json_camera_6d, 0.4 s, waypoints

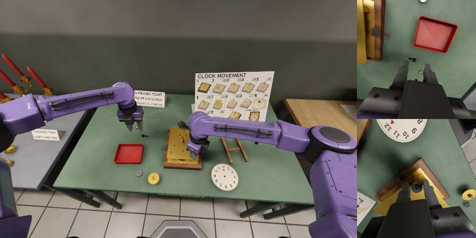R 75 151 659, 0 64 77, -53 65 -55, 34. L -199 41 684, 0 64 76, -100 2 -2, 37. Base. Head 0 50. Camera 697, 0 -64 -77
{"right": {"position": [0.075, 0.151, 0.659], "rotation": [0.849, 0.407, -0.338, -0.529, 0.649, -0.547], "gripper": 0.034}, "left": {"position": [-0.199, 0.041, 0.684], "rotation": [0.028, 0.764, -0.645, -1.000, 0.021, -0.018], "gripper": 0.037}, "base": [0.000, 0.000, 0.000], "head": [0.000, 0.874]}

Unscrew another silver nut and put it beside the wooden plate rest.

{"right": {"position": [0.075, 0.151, 0.658], "rotation": [0.046, 0.767, -0.641, -0.999, 0.034, -0.031], "gripper": 0.034}, "left": {"position": [-0.199, 0.041, 0.683], "rotation": [0.028, 0.764, -0.645, -1.000, 0.021, -0.018], "gripper": 0.037}, "base": [0.000, 0.000, 0.000], "head": [0.000, 0.873]}
